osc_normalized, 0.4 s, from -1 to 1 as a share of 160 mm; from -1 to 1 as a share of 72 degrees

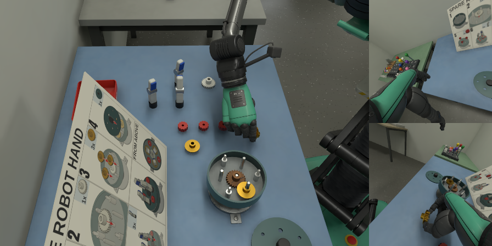R 392 -235 44, -23 21 -95, 66 75 0, 13, tips 15 26 124, 15 63 125, 7 45 63, -10 43 56, -22 42 51. L 542 178 242, 0 0 -100, -100 0 0, 96, tips 15 12 123, 21 -106 124, 4 -106 125, -12 -107 122, -28 -104 102. Base. Camera 849 8 686, -42 -46 -78, -75 66 2

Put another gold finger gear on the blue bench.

[0.030, 0.060, -0.034, 0.160, 0.136, -0.209, 1.00, 0.000, 0.000, 0.000, 0.000, 0.000, 0.000, 0.000, 0.000, 0.000, 0.000, 0.000, 0.000, 0.000, 0.000, 0.000, 0.000, 0.000, 0.000, 0.000, 0.000, 0.000, -1.00, 0.000, 0.000, 0.000, 0.000, 0.000, 0.000, 0.000, 0.000, 0.000, 0.000, 0.000, 0.000, 0.000, 0.000, 0.000, 0.000, 0.000, 0.000]
